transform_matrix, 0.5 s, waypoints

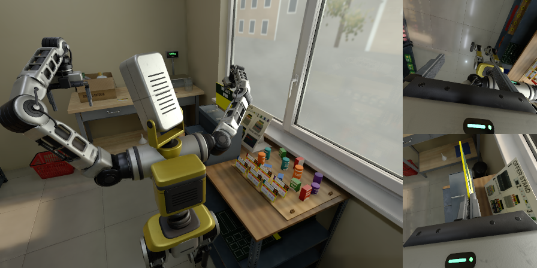R 604 -584 451, 71 -5 -71, -3 -100 4, 3. L 272 298 584, 0 0 -100, 0 -100 0, 110. Base. Camera -637 170 874, 80 -36 -48, -42 -91 0
right matrix: 0.708 -0.032 0.706 0.604 0.003 -0.999 -0.047 -0.584 0.707 0.036 -0.707 0.451; gripper: 0.003
left matrix: 1.000 0.000 0.000 0.272 0.000 -1.000 0.000 0.298 0.000 0.000 -1.000 0.584; gripper: 0.110
base: 0.000 0.000 0.000

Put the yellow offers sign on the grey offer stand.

right matrix: 0.708 -0.033 0.706 0.602 -0.014 -0.999 -0.032 -0.588 0.706 0.013 -0.708 0.445; gripper: 0.000
left matrix: 1.000 0.000 0.000 0.271 0.000 -1.000 0.000 0.298 0.000 0.000 -1.000 0.584
